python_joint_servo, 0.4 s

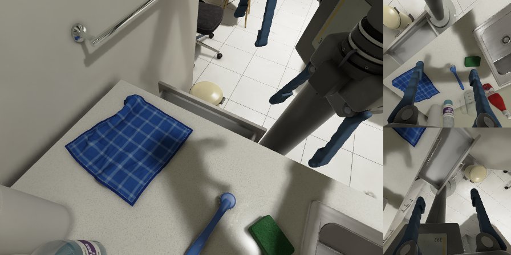R joints 112 34 -77 126 -103 123 -135, 327 -94 1160, 0 0 -100, 15 -99 0, 124. L joints 103 56 -65 128 -120 147 -152, 341 238 1170, 0 0 -100, -15 99 0, 124. Camera 578 392 1471, -12 -50 -86, -99 14 5
right.servo_j([1.949, 0.596, -1.339, 2.193, -1.793, 2.145, -2.355])
right.gripper.move(0.124)
left.servo_j([1.789, 0.980, -1.129, 2.235, -2.100, 2.572, -2.645])
left.gripper.move(0.124)

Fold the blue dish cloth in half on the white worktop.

right.servo_j([1.930, 0.581, -1.349, 2.180, -1.818, 2.139, -2.242])
right.gripper.move(0.100)
left.servo_j([1.785, 0.985, -1.163, 2.223, -2.118, 2.535, -2.653])
left.gripper.move(0.100)
